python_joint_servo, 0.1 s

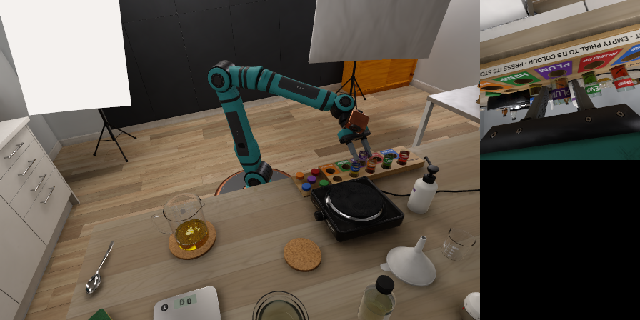R joints -51 -17 124 -55 52 83, 492 305 964, 79 -5 -61, 6 100 0, 46. Base. Camera 1166 -327 1603, -79 17 -59, 28 95 -12
arm.servo_j([-0.891, -0.300, 2.173, -0.963, 0.900, 1.442])
arm.gripper.move(0.046)
base.move(0.000, 0.000, 0.000)

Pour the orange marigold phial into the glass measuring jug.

arm.servo_j([-0.891, -0.300, 2.170, -0.961, 0.902, 1.439])
